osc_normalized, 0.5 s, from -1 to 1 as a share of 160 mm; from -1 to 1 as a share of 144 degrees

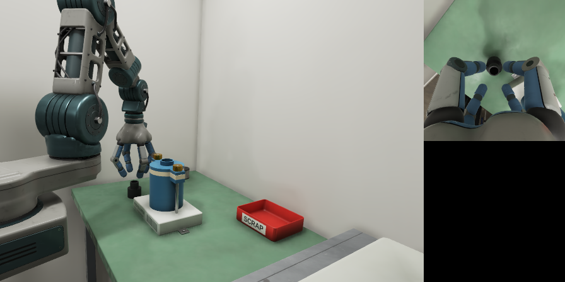R 469 148 92, 1 0 -100, -17 -99 0, 54, tips 0 -36 158, 36 0 158, 0 37 158, -36 0 158. Base. Camera -60 -621 375, 75 63 -19, 65 -76 5

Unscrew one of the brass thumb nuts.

[-0.013, -0.420, 0.637, 0.001, -0.001, -0.144, 0.62, 0.000, 0.032, -0.014, -0.042, 0.000, -0.021, 0.000, -0.048, -0.021, 0.040, 0.000, -0.018, 0.000, 0.000, 0.000]
